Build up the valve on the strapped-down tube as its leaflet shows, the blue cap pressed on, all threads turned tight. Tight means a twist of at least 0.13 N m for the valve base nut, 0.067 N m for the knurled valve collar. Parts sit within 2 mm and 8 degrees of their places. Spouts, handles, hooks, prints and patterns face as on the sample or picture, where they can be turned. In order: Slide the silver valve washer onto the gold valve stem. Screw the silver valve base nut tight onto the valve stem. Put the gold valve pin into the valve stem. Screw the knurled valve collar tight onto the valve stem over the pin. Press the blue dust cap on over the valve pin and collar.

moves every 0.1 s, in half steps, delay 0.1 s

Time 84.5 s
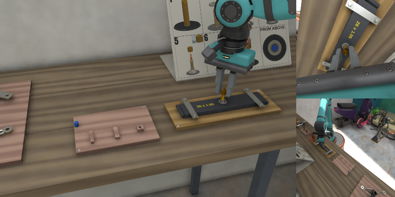C534 R549612419500600500414500550019

R501496499500362500500
R501496499500360500500
R501498499500360500500
R501498499499360501500
R503498500499362501500
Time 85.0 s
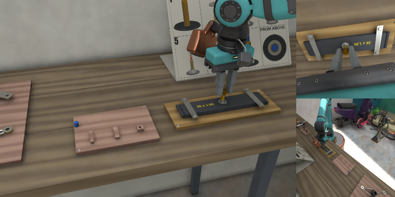C534 R549611419501600500410501457019

R503498500499362501500
R503498500500362500500
R501498499500362500500
R501498499500362500500
R501498499499360501500
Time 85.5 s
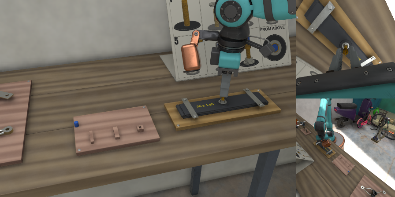C534 R549612419500600500485500401019

R503498500499360501500
R503498500500360500500
R501498499500362500500
R501498499500362500500
R501496499500362500500
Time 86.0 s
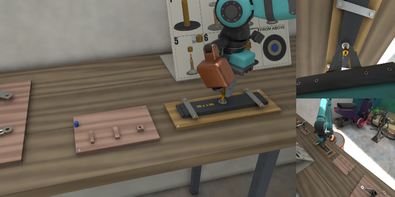C534 R549612419500600500574500432019

R501496499500362500500
R501496499500364500500
R501498499500380500500
R501498501500404500500
R501498501500438500500
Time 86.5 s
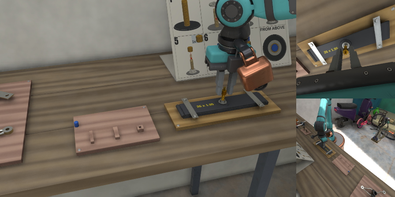C534 R549611419500600500598500520019

hold
R501498499
hold
hold
R501498499501500499495
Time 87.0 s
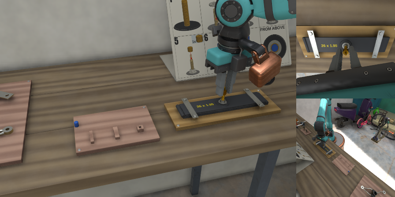C534 R549611419500600500589500546019

hold
hold
R503498500500500500496
hold
R501498499499500501496
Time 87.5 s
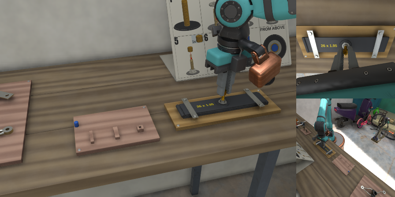C534 R549612419500600500589500546012

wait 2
R501498499500504500500
R501498499500524500500
R501498499500550500500
R501498499500584500500
R501498499500610500500
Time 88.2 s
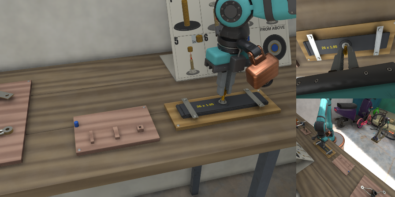C534 R549612419500600500595500531012

R501498499500626500500
R501498499500634500500
R501498499500638500500
R501498499500638500500
R501498499500638500500
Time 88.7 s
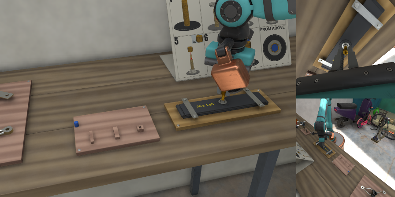C534 R549612419500600500584500445012

R501498499500638500500
R501498499500640500500
R501498499500640500500
R501498499500640500500
R501498499500638500500
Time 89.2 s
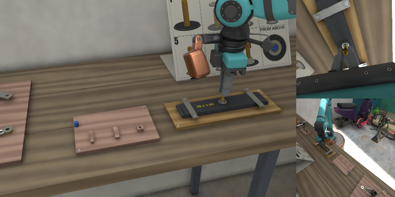C534 R549612419500600500501500400012

R500498500500638500500
R500498500500638500500
R500498500500640500500
R500498500500640500500
R500498500501638499500
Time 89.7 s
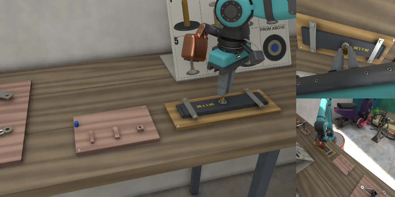C534 R549612419500600500418500443012

R500498500500638500500
R501498499501638499500
R503498500501640499500
R503498500501640499500
R503498500501640499500
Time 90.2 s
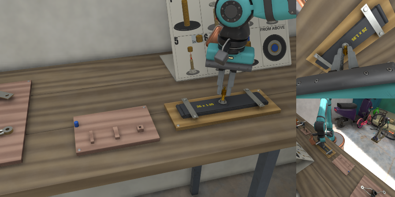C534 R549612419500600500407500536012

R503498500500638500500
R503498500500638500500
R503498500500638500500
R501498499500636500500
R501498499500620500500
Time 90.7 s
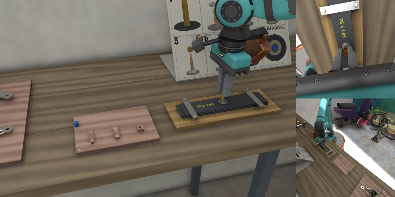C534 R549612419500600500477500597012

R501498499500596500500
R503498500500562500500
hold
hold
hold
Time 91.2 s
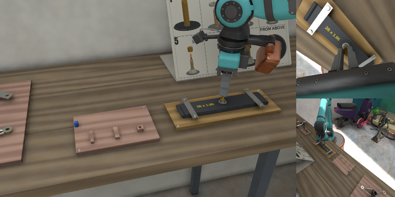C534 R549612419500600500529500596012

hold
hold
R501498499500500500510
R501498499500500500507
hold
hold
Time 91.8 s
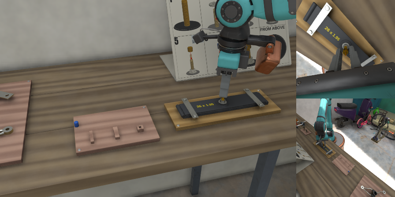C534 R549612419500600500530500595019

R503496500500488500500
R503498500500464500500
R503498500500434500500
R501498499500402500500
R501498499500380500500
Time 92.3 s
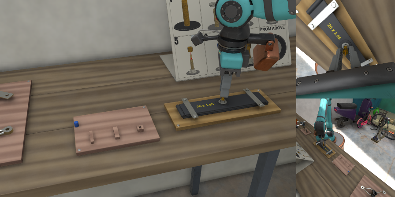C534 R549612419500600500508500600019

R501498499500368500500
R501498499500362500500
R501496499500362500500
R501496499501362501500
R501498499501362501500
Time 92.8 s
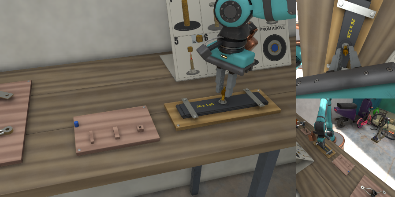C534 R549612419500600500425501566019

R503498500501360501500
R503498500500360500500
R503498500500360500500
R501498499500362500500
R501498499500362500500
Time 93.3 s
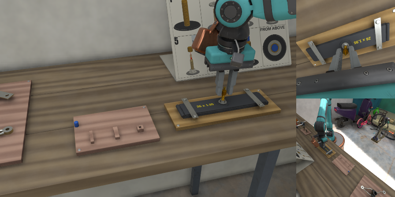C534 R549612419500600500403500475019

R501498499499362501500
R503498500499362501500
R503498500499360501500
R501496499500360500500
R501496499500360500500
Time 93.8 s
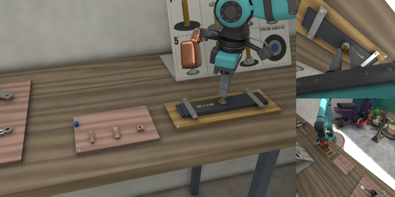C534 R549612419500600500466500406019

R501496499500362500500
R503498500500362500500
R503498500500362500500
R501498499500362500500
R501498499500362500500
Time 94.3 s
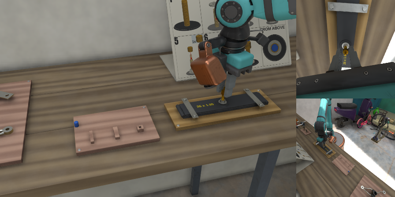C534 R549612419500600500559500419019

R501498499500360500500
R503498500499360499500
R503498500499360499500
R500498500500372500500
R500498500500392500500
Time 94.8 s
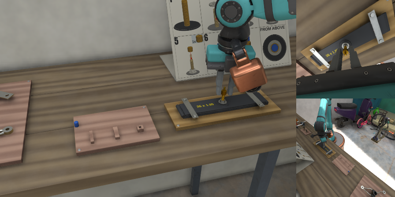C534 R549612419500600500600500504019

R501498499500422500500
R501498499500454500500
hold
hold
hold
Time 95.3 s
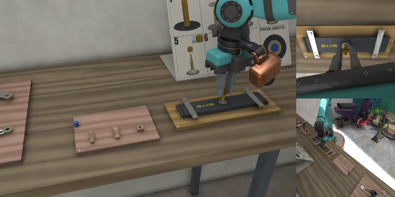C534 R549612419500600500589500546019

hold
R503496500500500500495
hold
R503498500500500500495
R501498499
R501498499500500500496
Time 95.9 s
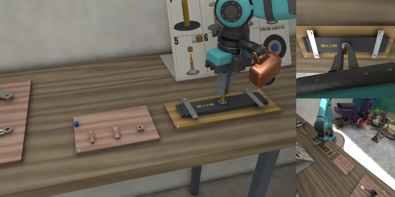C534 R549612419500600500589500546012

hold
R501498499500514500500
R501498499500536500500
R501498499500570500500
R501498499500602500500
R501498499500624500500
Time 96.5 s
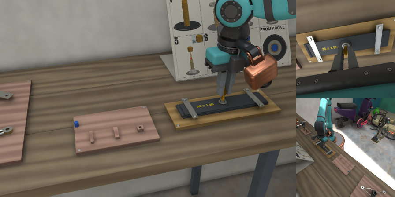C534 R549612419500600500597500524012

R501498499500636500500
R501498499500642500500
R501498499500644500500
R501498499500644500500
R501498499500644500500
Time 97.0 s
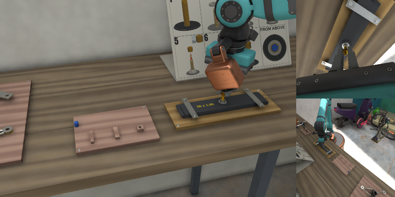C534 R549612419500600500575500434012

R501498499500644500500
R501498499500644500500
R501498499500644500500
R501498499500644500500
R500498500500634500500
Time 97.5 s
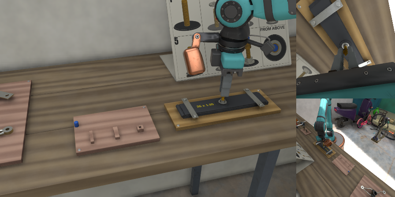C534 R549612419500600500484500401012

R500498500500614500500
R501498499500584500500
hold
R501498499500522500500
hold
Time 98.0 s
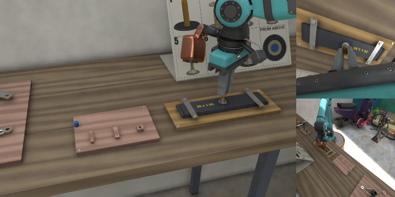C534 R549612419500600500429500430012

hold
hold
R501498499500502500510
hold
hold
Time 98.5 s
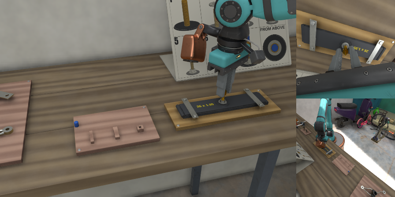C534 R549612419500600500427500432021

hold
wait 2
R503478500501498501500
R499456499501494501500
R479432494504488504500
R451422490508480509500
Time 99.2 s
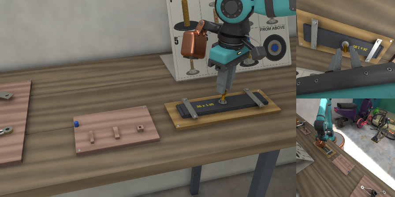C534 R549608419500600500428500431021

R413436483513476515500
R382462476519474521500
R364488473520476525500
R354502471520476528500
R353510470519478531500
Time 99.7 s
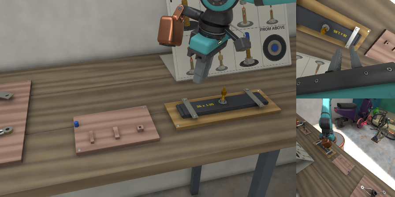C534 R529599415488599510440500420021

R352512468519478531500
R352514468518478532500
R352514468518476532500
R352514468516476534500
R352514468515476535500
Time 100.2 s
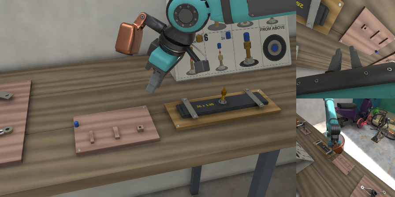C534 R499602410466592518454500411021

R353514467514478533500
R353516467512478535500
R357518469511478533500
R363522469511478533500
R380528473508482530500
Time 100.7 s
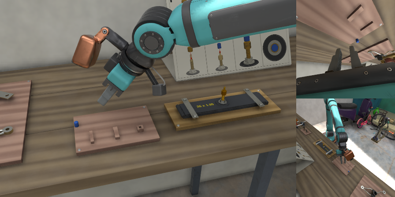C534 R469606403443580519468500405021

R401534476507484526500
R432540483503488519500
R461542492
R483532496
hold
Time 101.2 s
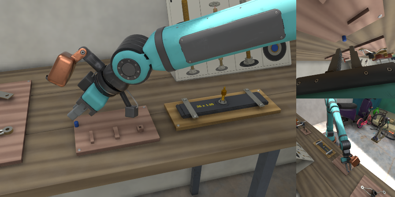C534 R452614400432571516477500403021

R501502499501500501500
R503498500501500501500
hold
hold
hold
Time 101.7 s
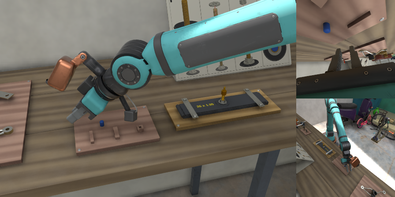C534 R451615400431570516477500403021

R521498500
R544496501
R574496502
R589496501
R579508502
R557516501
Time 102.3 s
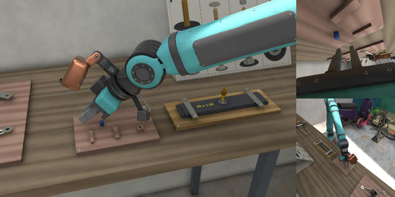C534 R460615400431570516477500403021

R530524500
R514526501
R507518499
R504510499
hold
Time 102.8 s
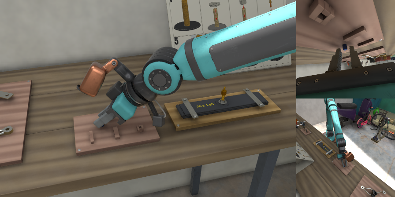C534 R467619400431570516477500403021

hold
R503496500500500500496
hold
R503496500500500500496
R503496500500500500496
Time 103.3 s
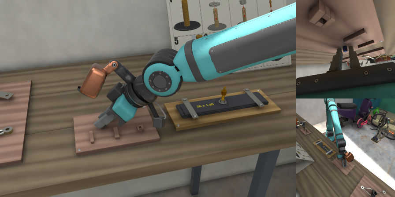C534 R468620400431570516477500403017

R501496499500500500496
R501496499500500500496
R501496499500500500497
hold
R503498500
R503498500500500500497
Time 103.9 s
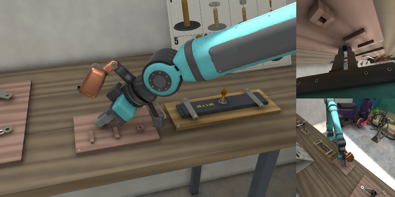C534 R468620400431571516477500403010

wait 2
R503478500
R506460500
R524436506501502501500
R547424511500506500500
R581430519499510501500
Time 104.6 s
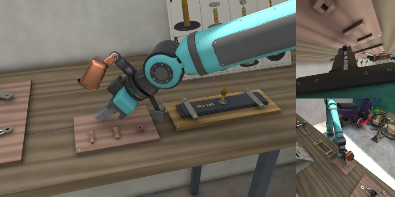C534 R469614400431570517477500403010

R608444525500512500500
R626462530500514500500
R633470532500514500500
R634476534500516500500
R635480535500516500500
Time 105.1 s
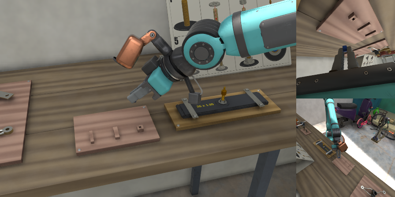C534 R491605406432570522468500405010

R637482534500516500500
R637482534501516499500
R637482534501516499500
R637482534501516499500
R637482534500516500500
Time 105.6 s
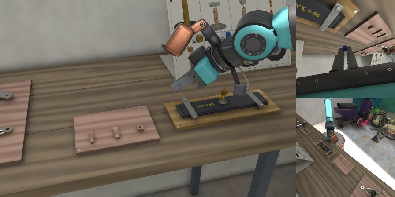C534 R518601413435570530458500409010

R633486532500516500500
R622492529500514500500
R606500526501512499500
R580510520501510499500
R554518513
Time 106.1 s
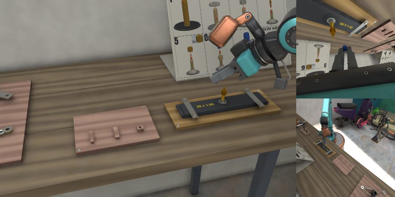C534 R543600419438570536450500414010

R529516506
hold
R506502500
hold
hold
R501504499
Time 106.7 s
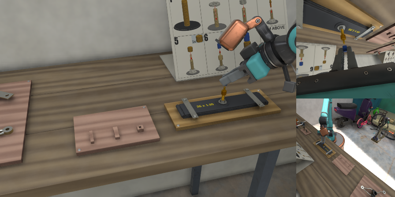C534 R548602420439570537448500415010

R501508499
R501510499
R501508499
R501506499
R501506499
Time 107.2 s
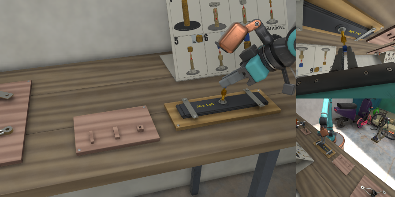C534 R548604420439570537448500415010

hold
hold
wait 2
R501502499
R501506499
hold
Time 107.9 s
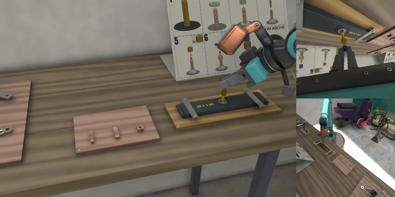C534 R548605420439570537448500415010

hold
hold
R501498499500500500506
hold
hold
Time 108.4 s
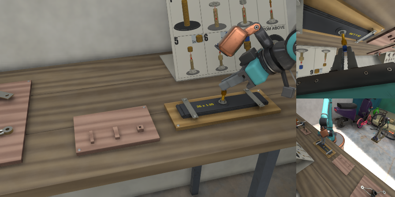C534 R548606420439570537448500415016

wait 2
R501490499
R501482499
R501476499
R501476499
R501482499
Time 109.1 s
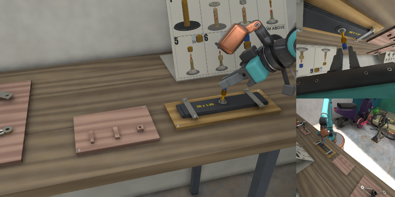C534 R548604420439570537448500415016

hold
hold
hold
R501498499500500500484
hold
